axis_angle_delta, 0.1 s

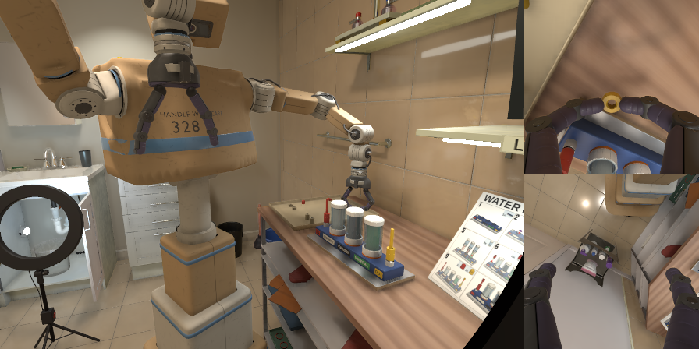R 293 -186 1235, 0 0 -100, 0 100 0, 126, tips 0 -74 146, 0 74 147. L 264 574 890, 0 0 -100, 98 21 0, 16, tips 0 17 130, 0 -16 130. Base. Camera 765 -442 1286, -70 68 -22, 70 71 -2

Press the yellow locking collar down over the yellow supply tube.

right position: 0.0 0.0 0.0; rotation: 0.94 0.35 0.02 0.1; index: 0.0 0.0 0.0
left position: 2.9 -1.6 1.0; rotation: 0.03 0.01 -1.00 10.0; gripper: 0.1; thumb: 0.0 -0.4 -0.2; index: 0.0 0.7 -0.4
base: 0.0 0.0 0.0
